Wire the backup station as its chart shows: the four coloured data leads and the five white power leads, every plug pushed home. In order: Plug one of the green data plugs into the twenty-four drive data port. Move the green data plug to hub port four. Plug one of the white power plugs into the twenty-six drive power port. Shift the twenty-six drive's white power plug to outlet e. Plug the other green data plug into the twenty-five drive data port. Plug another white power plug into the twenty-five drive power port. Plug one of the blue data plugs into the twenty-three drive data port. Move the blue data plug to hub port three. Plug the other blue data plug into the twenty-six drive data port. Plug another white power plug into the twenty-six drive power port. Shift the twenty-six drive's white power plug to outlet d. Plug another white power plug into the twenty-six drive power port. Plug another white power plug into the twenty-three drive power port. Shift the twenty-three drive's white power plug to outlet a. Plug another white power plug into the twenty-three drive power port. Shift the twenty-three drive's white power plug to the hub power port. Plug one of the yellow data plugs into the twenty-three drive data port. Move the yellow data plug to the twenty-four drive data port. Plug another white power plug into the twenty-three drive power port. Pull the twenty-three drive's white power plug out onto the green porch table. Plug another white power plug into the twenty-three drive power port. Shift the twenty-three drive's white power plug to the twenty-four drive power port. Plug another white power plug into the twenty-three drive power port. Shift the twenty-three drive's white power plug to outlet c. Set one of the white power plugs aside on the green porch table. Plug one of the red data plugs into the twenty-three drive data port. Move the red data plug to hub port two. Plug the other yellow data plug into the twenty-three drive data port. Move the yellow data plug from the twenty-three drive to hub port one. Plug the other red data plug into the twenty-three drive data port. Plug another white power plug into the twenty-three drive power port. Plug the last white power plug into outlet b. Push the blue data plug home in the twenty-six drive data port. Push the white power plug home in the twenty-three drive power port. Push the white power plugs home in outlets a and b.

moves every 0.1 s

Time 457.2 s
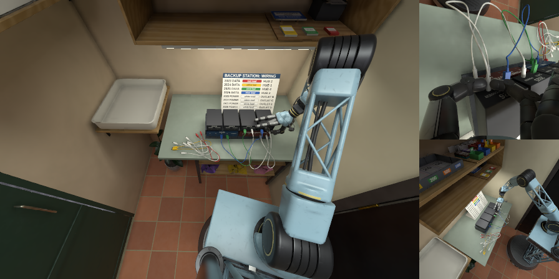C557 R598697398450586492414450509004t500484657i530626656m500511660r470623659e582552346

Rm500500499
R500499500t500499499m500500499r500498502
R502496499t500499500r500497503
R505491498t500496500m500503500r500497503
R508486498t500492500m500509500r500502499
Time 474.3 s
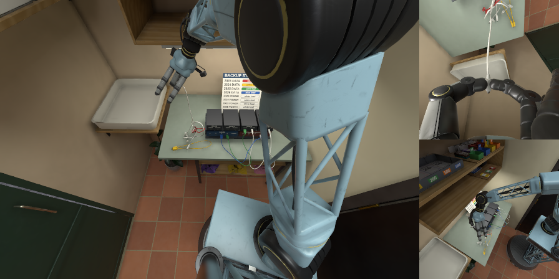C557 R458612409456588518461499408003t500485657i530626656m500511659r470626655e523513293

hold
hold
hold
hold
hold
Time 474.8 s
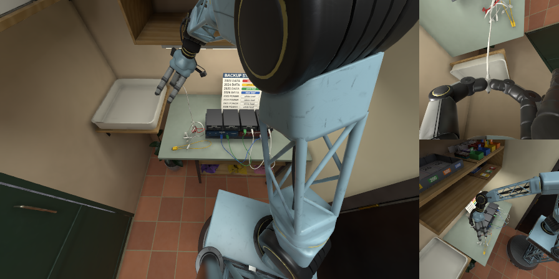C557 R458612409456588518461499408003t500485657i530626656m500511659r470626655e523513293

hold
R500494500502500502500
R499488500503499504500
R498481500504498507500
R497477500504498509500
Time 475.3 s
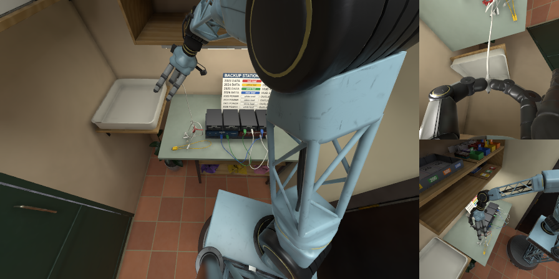C557 R457607409450584520463501407003t500485657i530626656m500511659r470626655e525511292

R496474501505498511500
R496472500505498511500
R495470500505498511500
R495470501504498511500
R495469501504498511500
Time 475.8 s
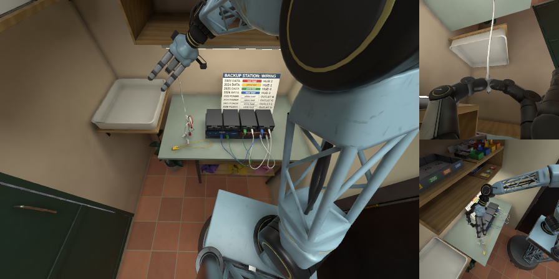C557 R455592409435572525466501406003t500485657i530626656m500511659r470626655e533508288

R495469501504499511500
R495469500504499510500
R495469500504499509500
R496469501503500507500
R496470500502501507500
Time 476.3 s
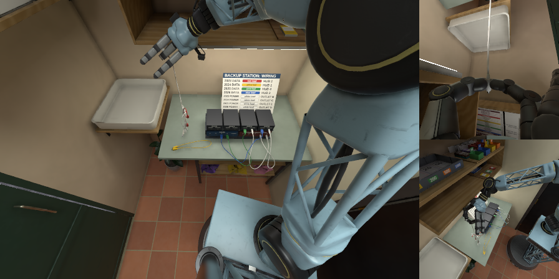C557 R452576410425559528466502406003t500485657i530626656m500511659r470626655e537506284

R496469499502501506500
R496470499502501505500
R497471500501502505500
R496474501501502504500
R497476501501502503500
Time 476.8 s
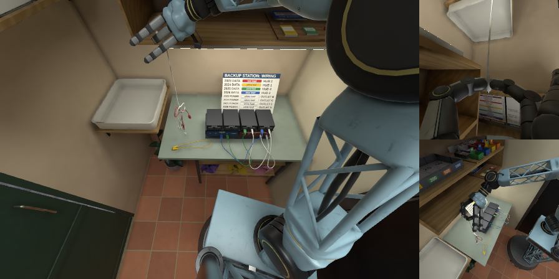C557 R450561410421552532463501407003t500485657i530626656m500511659r470626655e539504280

R497479500501501502500
R498484499501501502500
R498488500501501502500
R499493500500501501500
hold
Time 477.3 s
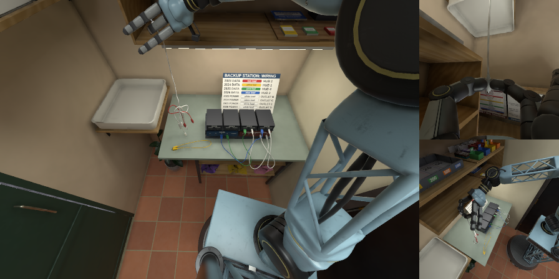C557 R449555410420550534461501408003t500485657i530626656m500511659r470626655e540504279

hold
hold
hold
hold
hold
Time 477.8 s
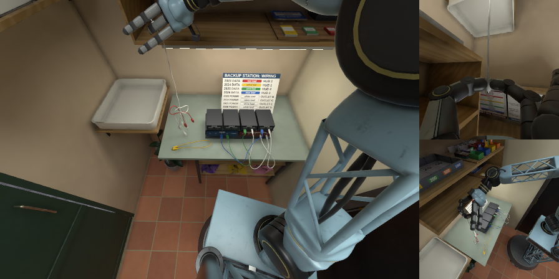C557 R449555410420550534461501408003t500485657i530626656m500511659r470626655e540504279

hold
hold
hold
hold
hold
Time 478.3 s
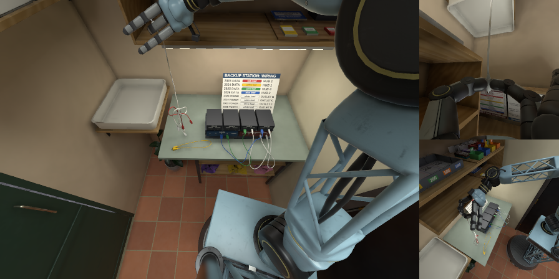C557 R449555410420550534461501408003t500485657i530626656m500511659r470626655e540504279

hold
hold
hold
hold
hold
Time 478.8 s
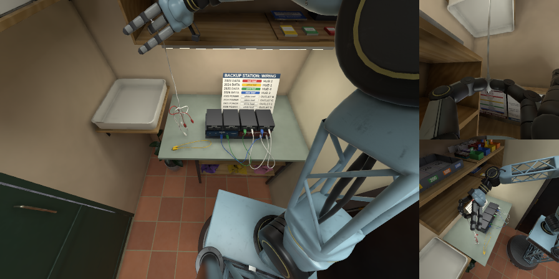C557 R449555410420550534461501408003t500485657i530626656m500511659r470626655e540504279

hold
hold
hold
hold
hold
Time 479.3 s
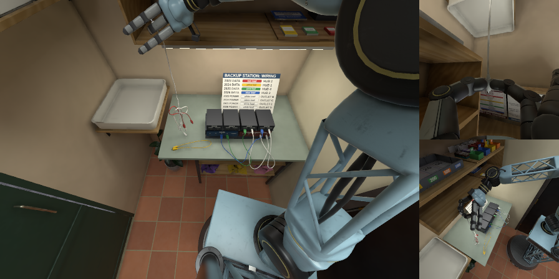C557 R449555410420550534461501408003t500485657i530626656m500511659r470626655e540504279

hold
hold
hold
hold
hold
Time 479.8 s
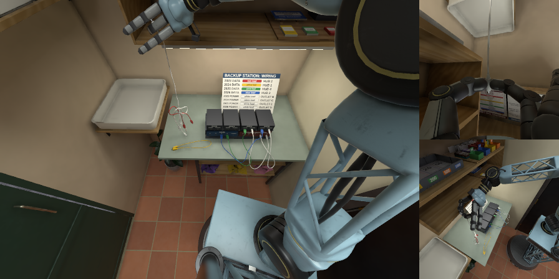C557 R449555410420550534461501408003t500485657i530626656m500511659r470626655e540504279

hold
hold
hold
hold
hold
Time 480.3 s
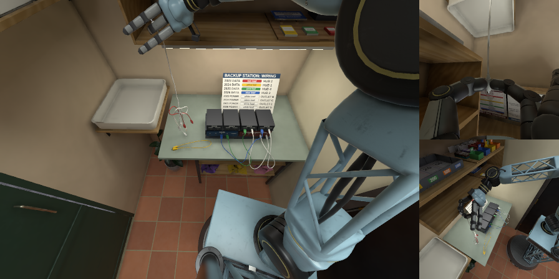C557 R449555410420550534461501408003t500485657i530626656m500511659r470626655e540504279

hold
hold
hold
hold
R500533499
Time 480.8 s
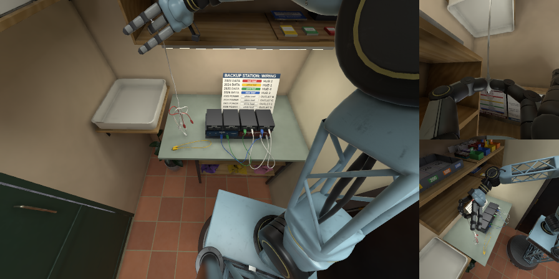C557 R449555410420550534461501408003t500485657i530626656m500511659r470626655e540504279

R501555499
R500511501
R501450501
R502478497
R502541498
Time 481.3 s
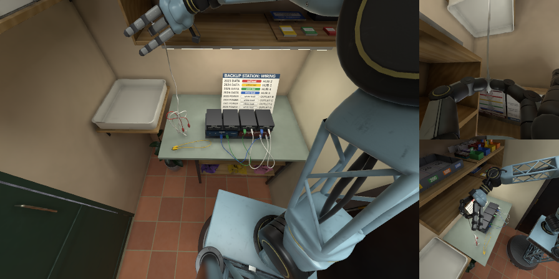C556 R448560410420550534461501408003t500485657i530626656m500511659r470626655e540504280

R498523504
R499460502
R503478494
R503541496
R498524505
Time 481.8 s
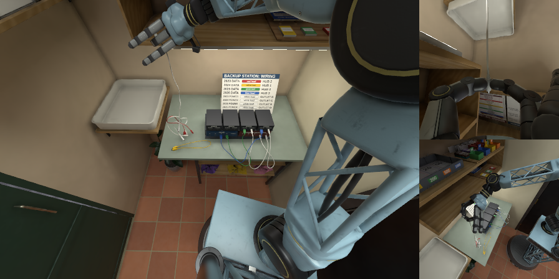C557 R448568410420550533461500408003t500485657i530626656m500511659r470626655e540504280

R498456504
hold
R505488495
R498516504
hold
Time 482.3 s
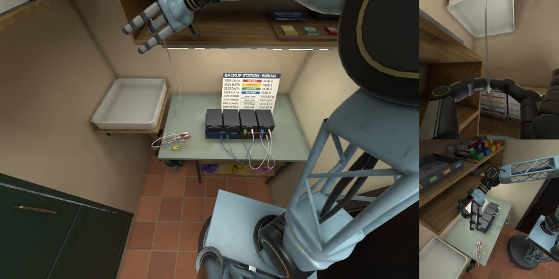C557 R449555410420550534461500408003t500485657i530626656m500511659r470626655e541504278

hold
hold
R500502501
hold
hold
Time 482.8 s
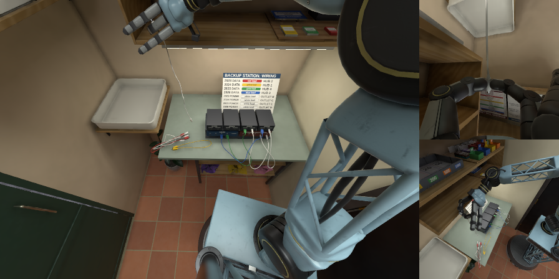C557 R449555410420550534461501408003t500485657i530626656m500511659r470626655e541504279

hold
hold
hold
hold
hold
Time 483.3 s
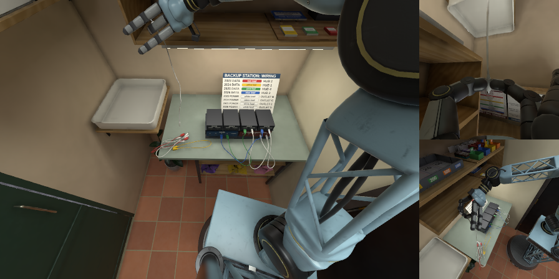C557 R449555410420550534461501408003t500485657i530626656m500511659r470626655e541504279

hold
hold
hold
hold
hold
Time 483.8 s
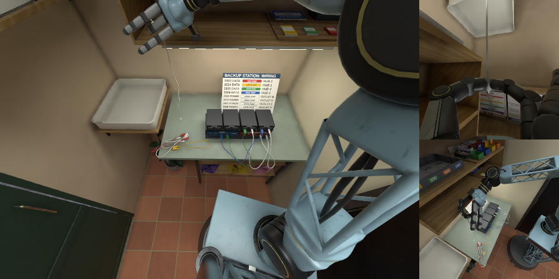C557 R449555410420550534461501408003t500485657i530626656m500511659r470626655e541504279

hold
hold
hold
hold
hold
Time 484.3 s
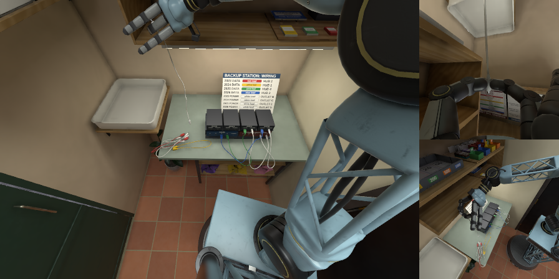C557 R449555410420550534461501408003t500485657i530626656m500511659r470626655e541504279

hold
hold
hold
hold
hold
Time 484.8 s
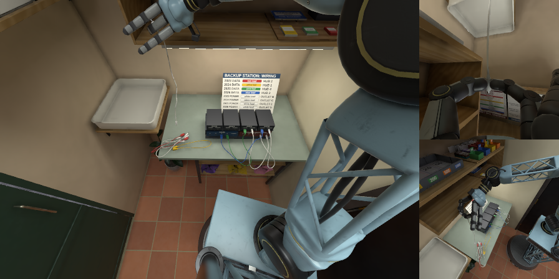C557 R449555410420550534461501408003t500485657i530626656m500511659r470626655e541504279

hold
hold
hold
hold
hold
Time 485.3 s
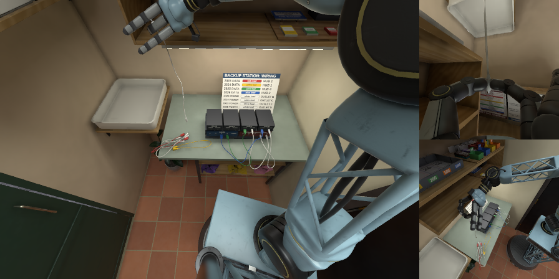C557 R449555410420550534461501408003t500485657i530626656m500511659r470626655e541504279

hold
hold
hold
hold
hold
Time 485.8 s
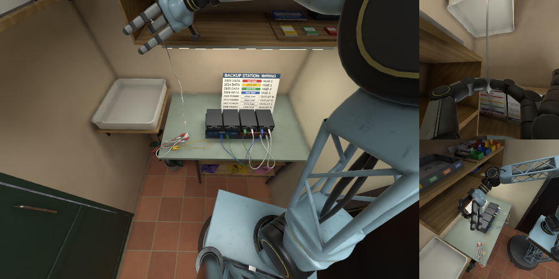C557 R449555410420550534461501408003t500485657i530626656m500511659r470626655e541504279

hold
hold
hold
hold
hold
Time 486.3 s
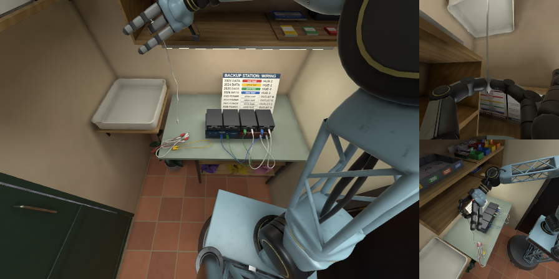C557 R449555410420550534461501408003t500485657i530626656m500511659r470626655e541504279

hold
hold
hold
hold
hold
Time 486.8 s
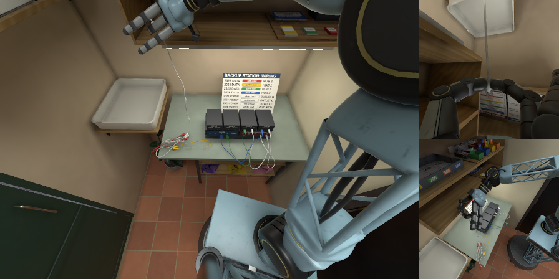C557 R449555410420550534461501408003t500485657i530626656m500511659r470626655e541504279

hold
hold
hold
hold
hold
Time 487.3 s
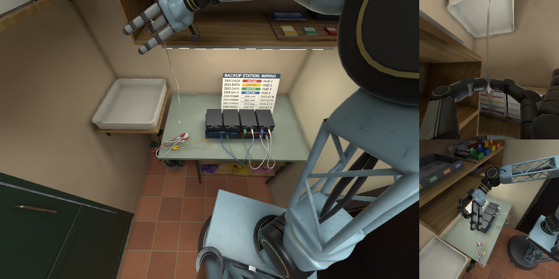C557 R449555410420550534461501408003t500485657i530626656m500511659r470626655e541504279

hold
hold
hold
hold
hold
